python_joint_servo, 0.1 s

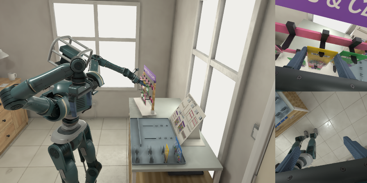R joints 166 57 -129 97 -50 114 -145, 333 -338 509, 1 0 -100, 0 -100 0, 110. L joints 53 126 -77 108 63 -17 -131, 325 686 279, 70 43 -57, 53 -85 0, 69. Torso joints 491. Base. Camera 815 -1016 933, -28 88 -38, 95 32 3
right.servo_j([2.902, 0.994, -2.244, 1.698, -0.875, 1.997, -2.524])
right.gripper.move(0.110)
left.servo_j([0.922, 2.194, -1.338, 1.892, 1.092, -0.297, -2.284])
left.gripper.move(0.069)
torso.move(0.491)
base.move(0.000, 0.000, 0.000)

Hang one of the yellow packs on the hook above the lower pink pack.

left.gripper.move(0.084)
